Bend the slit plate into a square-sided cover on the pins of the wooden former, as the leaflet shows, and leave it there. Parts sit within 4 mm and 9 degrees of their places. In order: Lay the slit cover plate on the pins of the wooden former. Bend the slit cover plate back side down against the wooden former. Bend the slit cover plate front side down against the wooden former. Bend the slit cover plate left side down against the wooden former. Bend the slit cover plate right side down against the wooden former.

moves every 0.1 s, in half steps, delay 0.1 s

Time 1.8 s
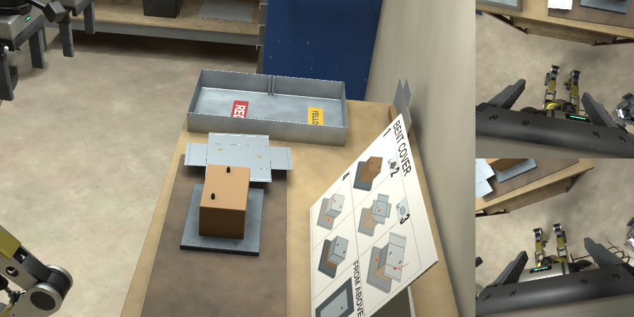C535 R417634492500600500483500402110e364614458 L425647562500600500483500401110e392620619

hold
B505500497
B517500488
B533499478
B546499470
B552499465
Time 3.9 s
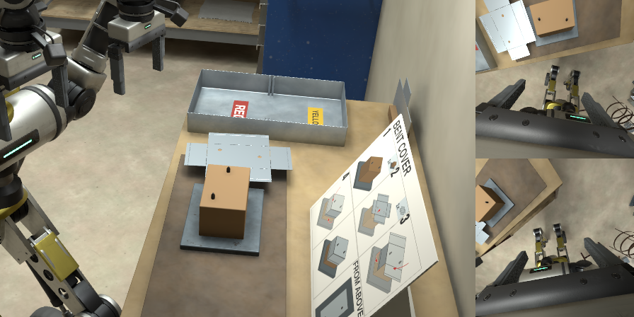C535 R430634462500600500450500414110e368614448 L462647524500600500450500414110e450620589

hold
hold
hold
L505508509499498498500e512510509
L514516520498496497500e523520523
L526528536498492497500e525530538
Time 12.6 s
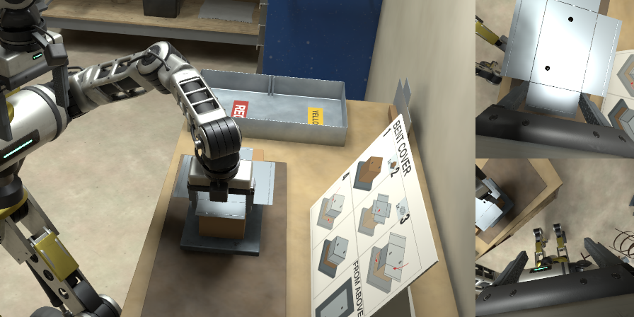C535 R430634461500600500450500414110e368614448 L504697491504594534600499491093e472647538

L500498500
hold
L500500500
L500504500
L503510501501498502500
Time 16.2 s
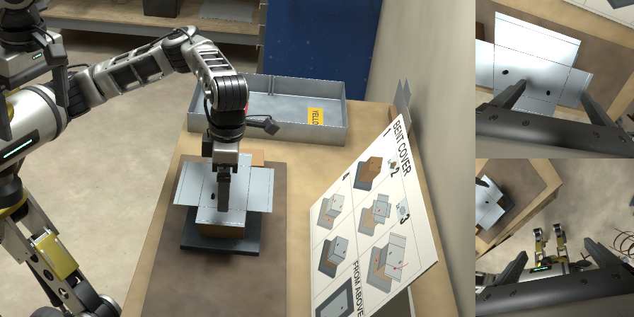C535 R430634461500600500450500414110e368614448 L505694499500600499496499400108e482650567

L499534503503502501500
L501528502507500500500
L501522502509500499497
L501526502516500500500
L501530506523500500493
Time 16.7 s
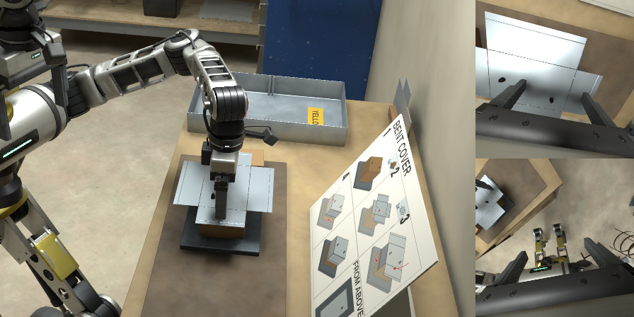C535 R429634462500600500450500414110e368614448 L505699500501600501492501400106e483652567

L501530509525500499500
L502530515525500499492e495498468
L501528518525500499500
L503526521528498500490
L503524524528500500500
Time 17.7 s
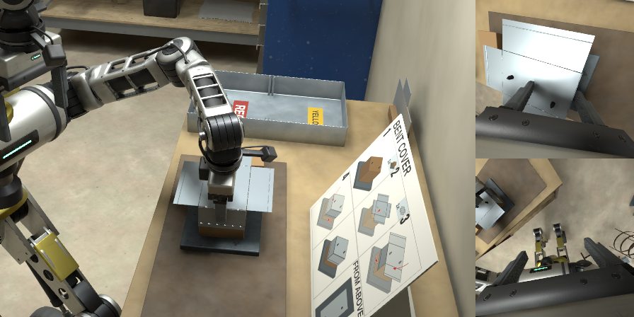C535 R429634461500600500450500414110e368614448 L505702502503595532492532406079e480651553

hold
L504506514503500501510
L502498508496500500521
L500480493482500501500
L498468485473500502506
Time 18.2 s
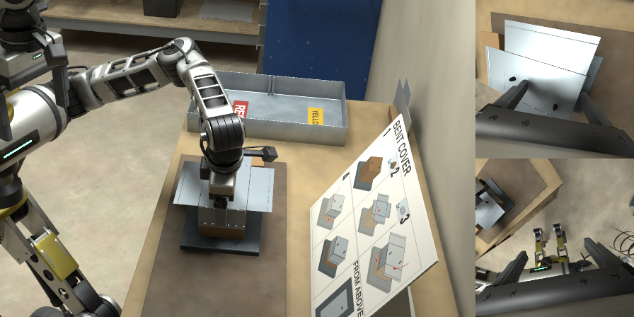C535 R430634462500600500450500414110e368614448 L505702503502595531492532405100e481651554

L499464487469500502500
L500466496467498503500
L501472521472498503500
L504480549480500502500
L507492573489500502500
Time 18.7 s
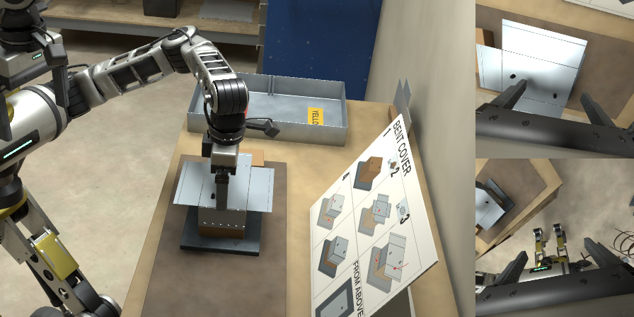C535 R430634461500600500450500414110e368614448 L505693504500600503492503400106e482650573

L508502584e494506583
L505510574
L502516555
L502528531
L503536512
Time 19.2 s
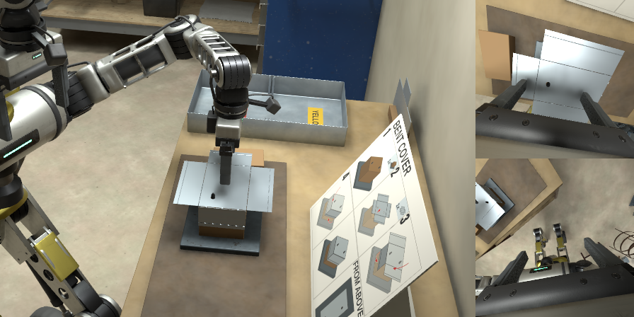C535 R430634461500600500450500414110e368614448 L506694522500600499492499400106e481652588

L501532502497500499500
L500522500493500500500
L499526498488500503500
L500530496481500504494
L499530494479500503500
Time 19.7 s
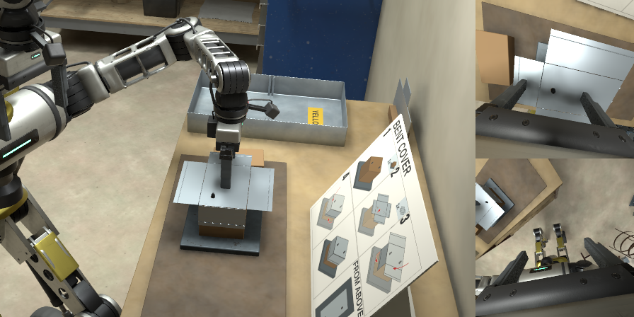C535 R429634461500600500450500414110e368614448 L507699523500600495492495400106e481656592

L499528491479500503488
L499526487479500503500
L499524482479500503489
L499522482479500503500
L499520479479502503489
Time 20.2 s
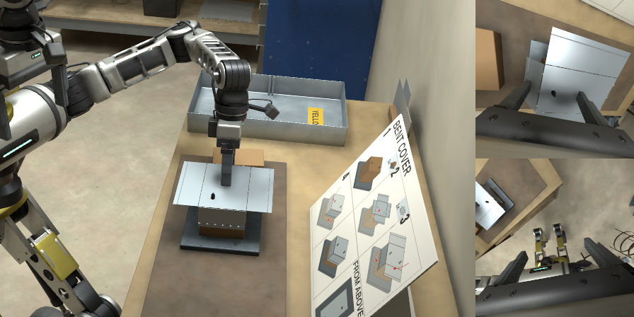C535 R429634462500600500450500414110e368614448 L507701522499597477493477403087e480661600

L498516478481502504500
L499514479485500502500
hold
L499510482
L499510482
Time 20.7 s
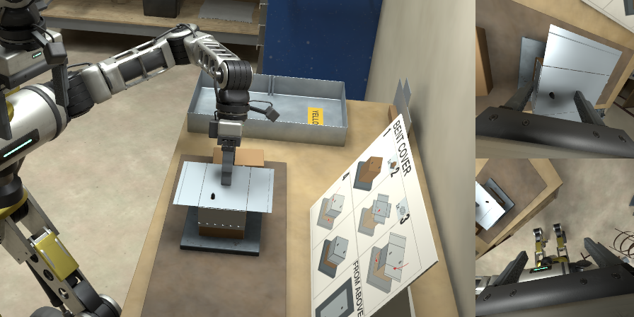C535 R429634462500600500450500414110e368614448 L506702521497594465493465407079e479664604

hold
L499510482496500500509
L500504488500502500500
L500498496507502500519
L501482506518500499500
R501500502 L501472513526498496505e502462468
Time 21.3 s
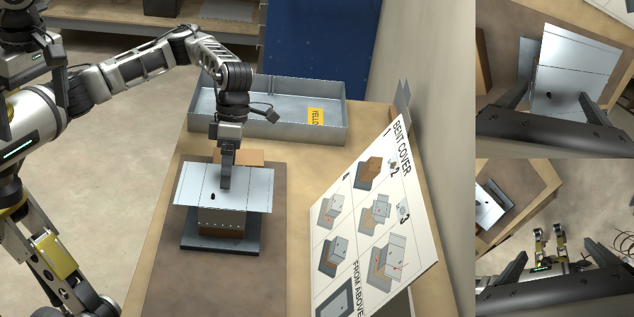C535 R430634461500600500450500414110e368614448 L506701521497596472492472404099e480662601

L501468513528500497500
L502466508531498498504
L507470496529492499500
R499500498 L509474480523486500500
L515484467513480499500
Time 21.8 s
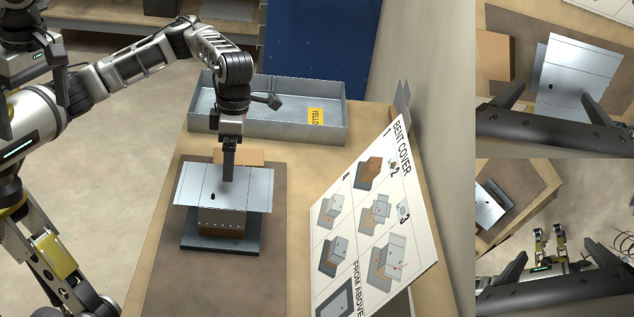C535 R430634461500600500450500414110e368614448 L508692521499600498498498400108e481652587

L517494462504470500500
L511500475500438500500
L504500491500408500500e494484490
L502500499500396500500e490482499
L500500500499394498500
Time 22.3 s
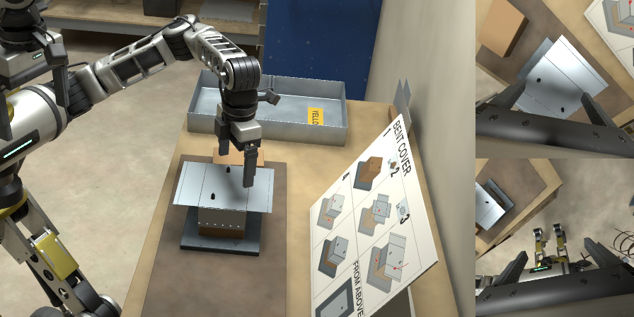C535 R430634461500600500450500414110e368614448 L510692515499600500559501420108e480648580

L500500500500394500500
L502500499500398500500
L505504490500426500500
L508508481500458500500e498492480
L508518481500476500500
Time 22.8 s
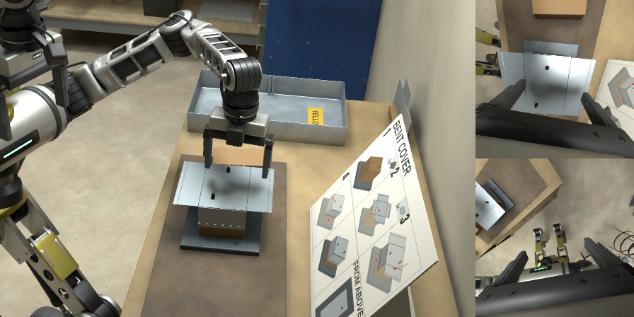C535 R430634461500600500450500414110e368614448 L511692514500600500598500481108e479646579

L507526484500482500500
L504534491500490500500
L501536497
L500530500500500504500
L500526500501500509497
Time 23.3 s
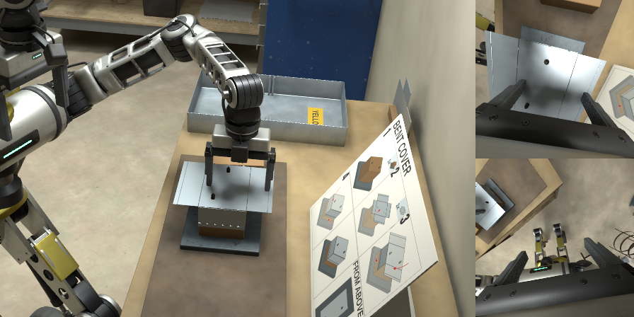C535 R429634462500600500450500414110e368614448 L512699511499600500600501492108e481648576

L498532501502500515500
L496538500502500520494
L494540501503502524500
L489540502504502526492
L488538503504502526500
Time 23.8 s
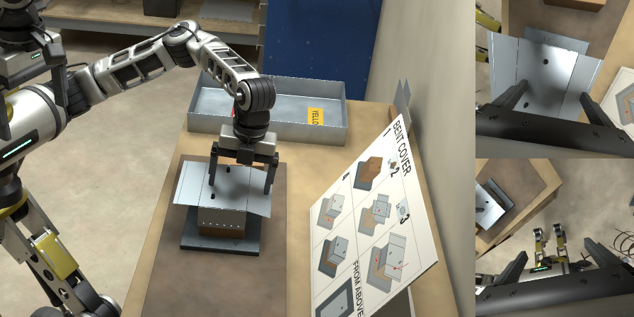C535 R429634461500600500450500414110e368614448 L512700511489599500599511492100e482650573

L483536503504502526490
L480532502504502526500
L478532502504502526489
L476530503504502526500
R500500500 L476526503504502526488
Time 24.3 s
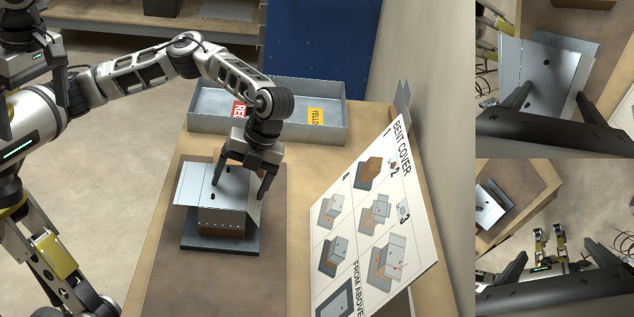C535 R430634461500600500450500414110e368614448 L511702511471596501595529493086e484654569

L474524504503502524500
L476522503503502521491
L476520503503502521500
L476518503502502520500
hold
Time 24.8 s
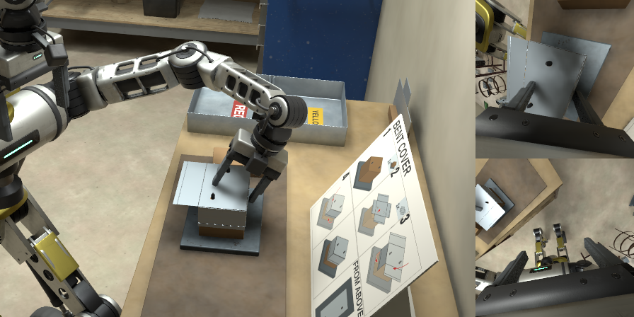C535 R430634461500600500450500414110e368614448 L509703511456590502590544493075e485658564

hold
L480510502503504505510
L487504501502504499520
L496496500502502487500
L514478501497500476505
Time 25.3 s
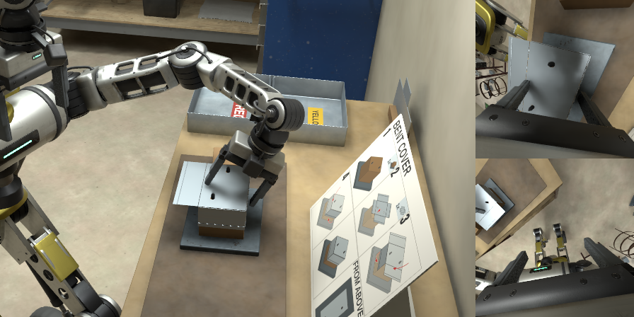C535 R429634461500600500450500414110e368614448 L508703511458591503590542493094e485658565

L515472498496500470500e485460525
L511468498497500467506
L509468499497500464500
L505470501498500466500
L480478502498500473500
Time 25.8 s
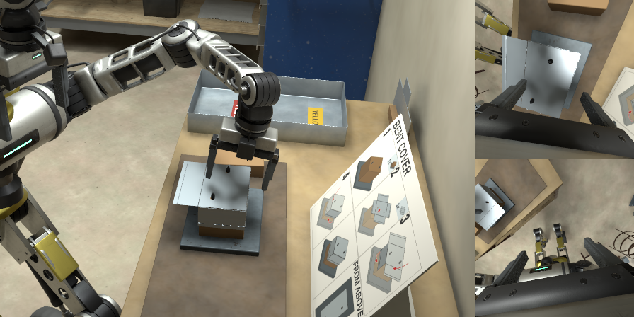C535 R430634461500600500450500414110e368614448 L511695511488599501599512492105e482649572

L455488503498500480500
L448502506
L454514504501500497500
L471528501
L487536501
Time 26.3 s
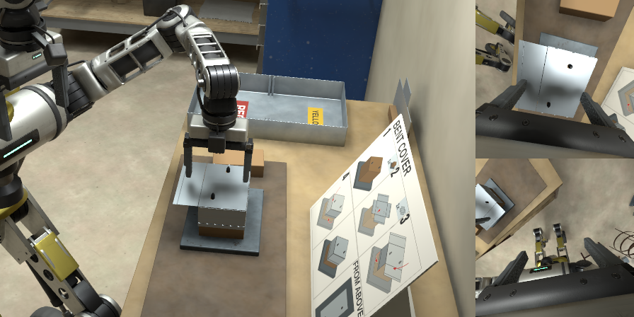C535 R430634461500600500450500414110e368614448 L500695512500600500600500492105e478644580

L497534499499500498500
L500526500499500494500e498500504
L502530499500500488500
L504538500501500486496
L506540499500500484500
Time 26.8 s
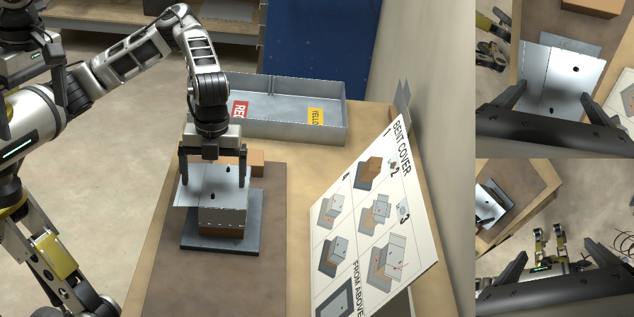C535 R429634462500600500450500414110e368614448 L499699512507600499599493492105e478644582

L509538499500500481491
L512536500499500479500
L516534500498500480491
L518532499499498479500
L521530499500498481489
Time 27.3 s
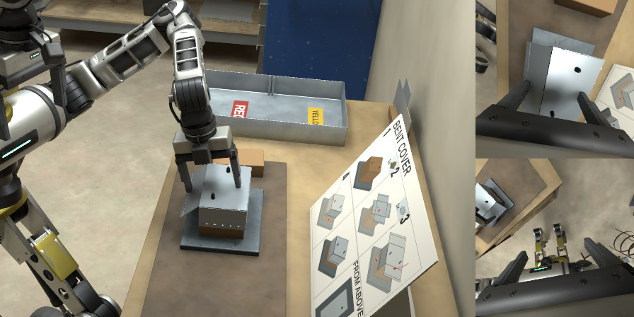C535 R429634462500600500450500414110e368614448 L500702512524597497597476492092e476643584

L522528498499500482500
L525526499498500480488
L525524499499500479500
L525520499499498482490
L525518499500500484500
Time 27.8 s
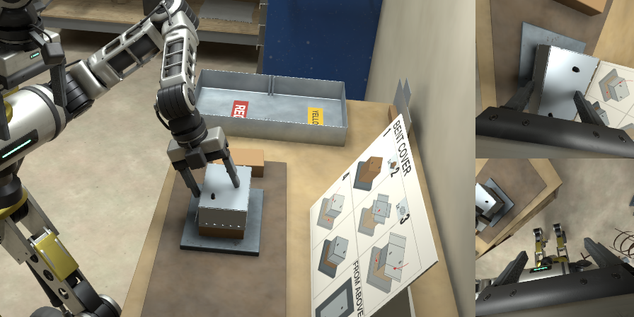C535 R429634462500600500450500414110e368614448 L502703512541591496591459492076e475641585

L525516499499500487500
L525516499498498489500
hold
L525514499500498493507
hold
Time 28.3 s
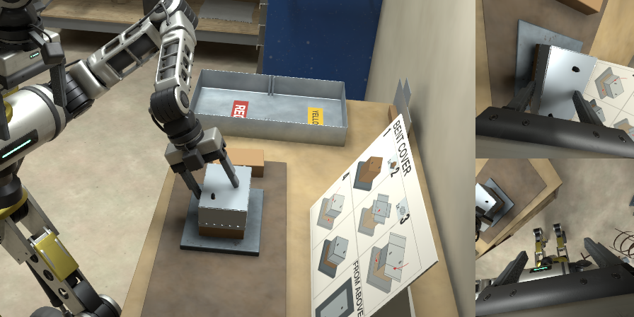C535 R429634462500600500450500414110e368614448 L502703512545589496589454492073e475640584

hold
hold
hold
L521510499499498498510
L514504501500498507521
L498490501500500516500
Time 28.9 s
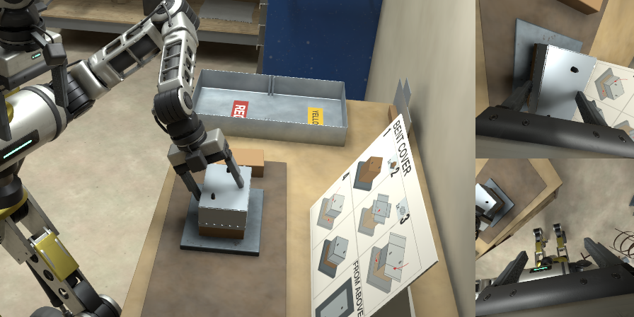C535 R430634461500600500450500414110e368614448 L504704512544590496590456493095e475641584

L487476501503500524506e497494499
L485470502504500530500
L488470500502500534505
L491470501503500536500
L489466502503500533503
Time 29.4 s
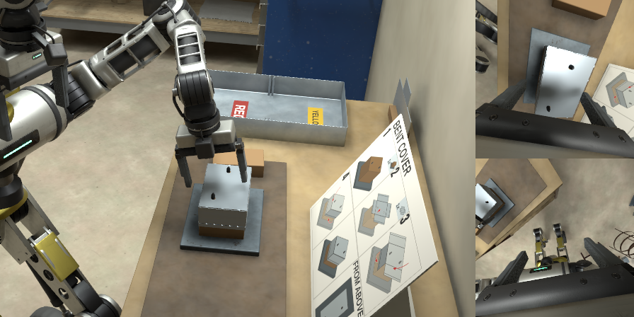C535 R430634461500600500450500414110e368614448 L501697512518598498598482493105e475641584

L477452500502502527500
L463438504501502518500
L453428507501500509500
L449424508e473466505
L450428507e472464503
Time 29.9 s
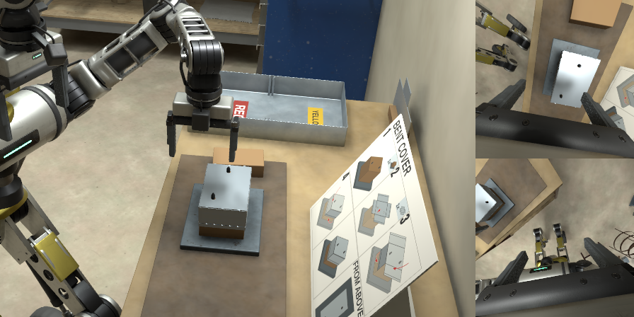C535 R430634461500600500450500414110e368614448 L492681513500600500600500492108e474639582

L455436506e476472503
L467452503e482480501
L478470502
L489486502
hold
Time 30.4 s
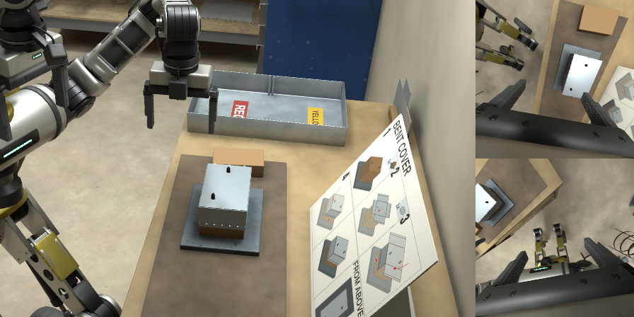C535 R430634461500600500450500414110e368614448 L482667514500600500600500492108e468632582

hold
hold
hold
hold
L500500500
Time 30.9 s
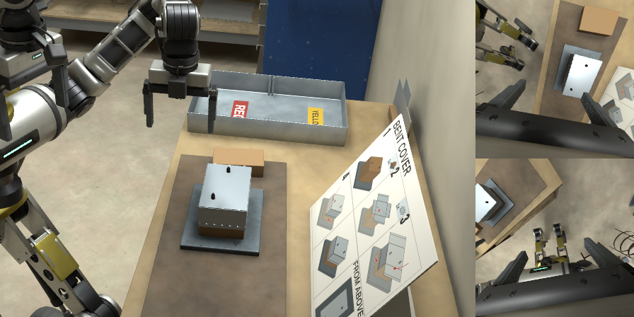C535 R430634461500600500450500414110e368614448 L482667514500600500600500492108e468632582

hold
hold
hold
hold
hold
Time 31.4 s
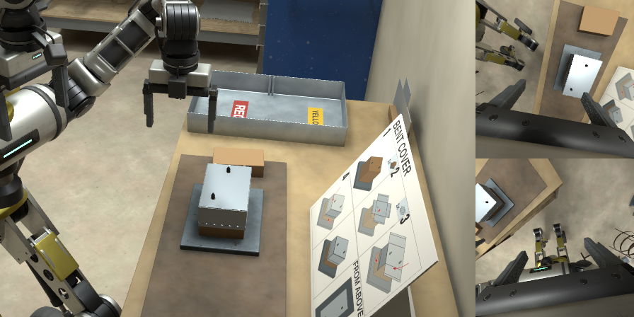C535 R430634461500600500450500414110e368614448 L482667514500600500600500492108e468632582

done
